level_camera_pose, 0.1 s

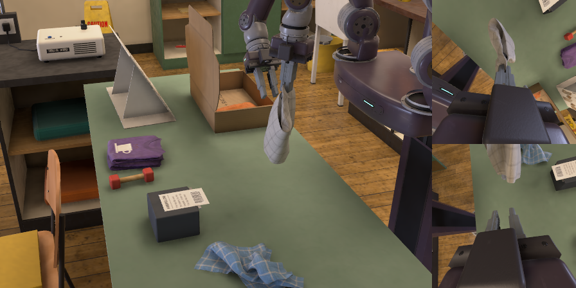R 145 560 1374, 19 72 -66, -97 1 -26, 24. L 171 481 1222, -8 100 -2, -86 -6 52, 2. Base. Camera 815, 0 47 89, 100 1 0
R536640594519572434403501474024 L543620556492600498414494552002 B500500500

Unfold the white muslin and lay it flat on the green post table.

R536640593519572433403501474024 L542620555492600498408494538001
